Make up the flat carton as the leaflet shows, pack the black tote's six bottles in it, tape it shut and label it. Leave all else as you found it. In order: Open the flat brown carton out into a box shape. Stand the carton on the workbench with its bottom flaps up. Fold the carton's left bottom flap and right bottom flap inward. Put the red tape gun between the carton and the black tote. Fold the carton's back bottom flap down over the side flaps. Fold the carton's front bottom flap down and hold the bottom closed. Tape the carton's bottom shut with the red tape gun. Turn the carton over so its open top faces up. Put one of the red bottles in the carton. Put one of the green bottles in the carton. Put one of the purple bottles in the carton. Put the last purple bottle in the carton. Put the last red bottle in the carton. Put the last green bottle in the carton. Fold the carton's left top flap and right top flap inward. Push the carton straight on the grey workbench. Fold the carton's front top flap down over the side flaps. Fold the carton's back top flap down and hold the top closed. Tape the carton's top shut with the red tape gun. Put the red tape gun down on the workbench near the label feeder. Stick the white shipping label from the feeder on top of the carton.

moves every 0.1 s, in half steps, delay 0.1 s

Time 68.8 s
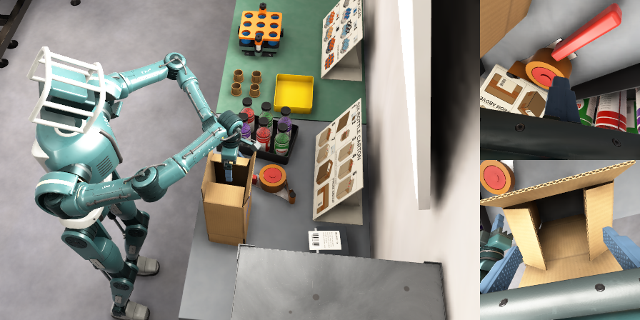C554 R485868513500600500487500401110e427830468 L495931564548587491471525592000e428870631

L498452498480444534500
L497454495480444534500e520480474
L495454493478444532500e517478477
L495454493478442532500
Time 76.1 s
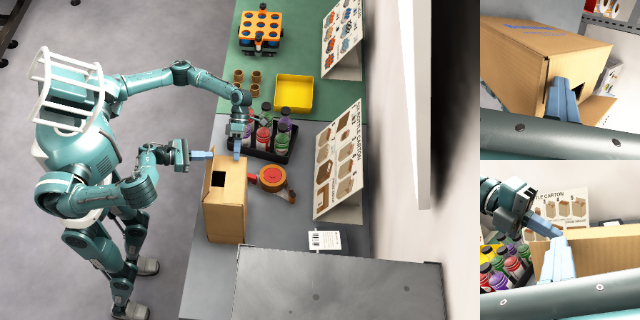C554 R470876528597520514515500401000e422824457 L489889532491567426491425434000e436867619

R557538494e513526499
R550536495e512524501
R542538497
R529536498
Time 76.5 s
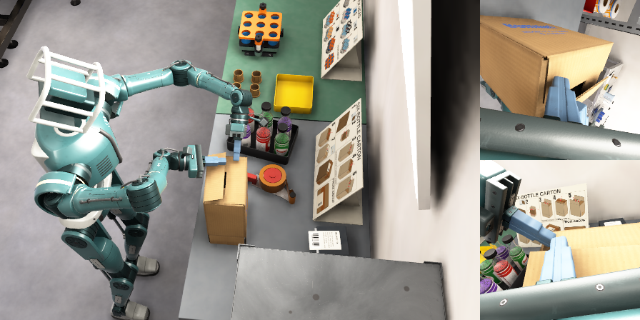C554 R481883527597520514514500401000e425830457 L489889532491567426491425434000e436867619

R515530499
R506520499
hold
hold
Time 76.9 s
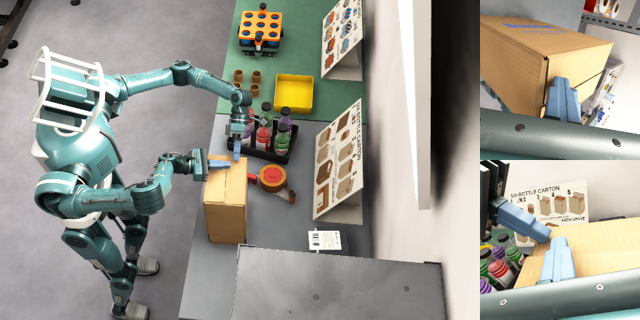C554 R482886527597519514515500401000e426833458 L489889532491567426491425434000e436867619

Re502512490
R502508500e508540475
Re509564459
R502508500499498504500e507576461
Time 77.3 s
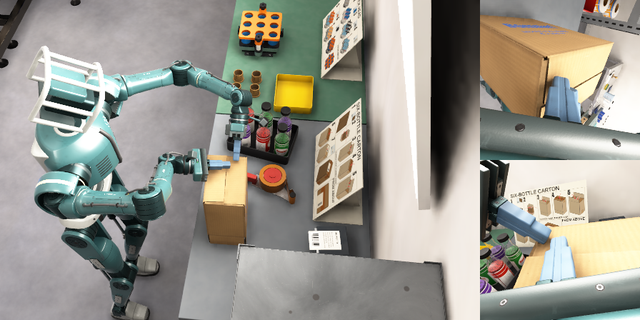C554 R482886527597519514514500401000e428840453 L489889532491567426491425434000e436867619

R502510500e504574466
Re501574469
R502510502e498582473
Re495580478 Le500504498
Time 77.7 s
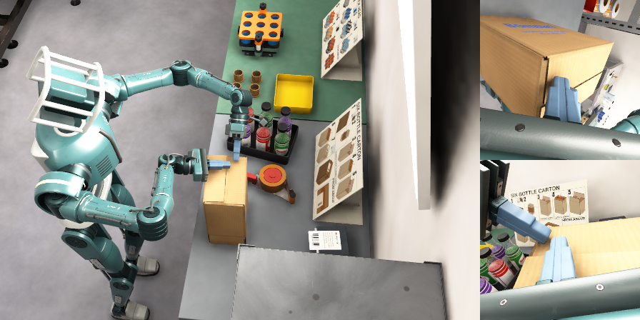C554 R482886526597519514515500401000e428856446 L488889532491567426491425434000e436867619

Re495556487
hold
hold
L502494517
